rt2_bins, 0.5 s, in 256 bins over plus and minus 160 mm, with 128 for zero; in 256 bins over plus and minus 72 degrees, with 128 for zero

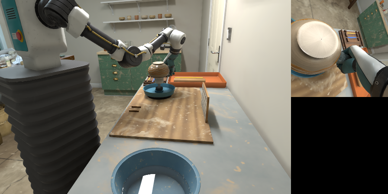R 564 -335 127, 0 -23 -97, 34 92 -22, 0, tips 16 47 120, 23 59 125, 4 56 124, -12 53 121, -27 55 109. Base. Camera -405 -891 412, 73 58 -36, 60 -80 -5

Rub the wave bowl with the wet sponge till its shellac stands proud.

0 132 141 156 123 115 136 255 128 128 128 128 128 128 128 128 128 128 128 128 128 128 128 128 128 128
